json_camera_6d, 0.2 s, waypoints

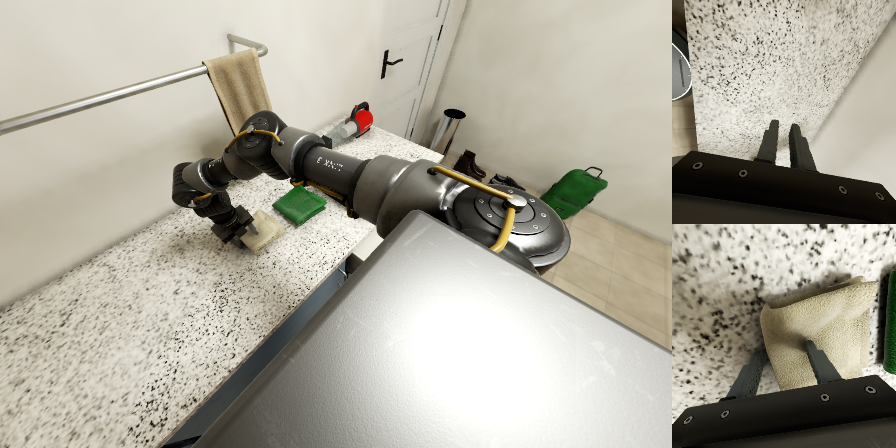R -304 49 766, 11 52 85, 67 -67 32, 58. L -500 256 295, -23 18 96, -73 -68 -5, 16. Base. Head -48 52. Camera 908, 0 -61 -79
{"right": {"position": [-0.304, 0.049, 0.766], "rotation": [-0.733, -0.537, 0.418, 0.672, -0.668, 0.321], "gripper": 0.058}, "left": {"position": [-0.500, 0.256, 0.295], "rotation": [-0.646, 0.706, -0.291, -0.727, -0.685, -0.046], "gripper": 0.016}, "base": [0.000, 0.000, 0.000], "head": [-0.836, 0.909]}

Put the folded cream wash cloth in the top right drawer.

{"right": {"position": [-0.298, 0.046, 0.771], "rotation": [-0.725, -0.547, 0.419, 0.682, -0.656, 0.323], "gripper": 0.050}, "left": {"position": [-0.500, 0.256, 0.295], "rotation": [-0.648, 0.703, -0.292, -0.723, -0.689, -0.053], "gripper": 0.016}, "base": [0.000, 0.000, 0.001], "head": [-0.833, 0.909]}
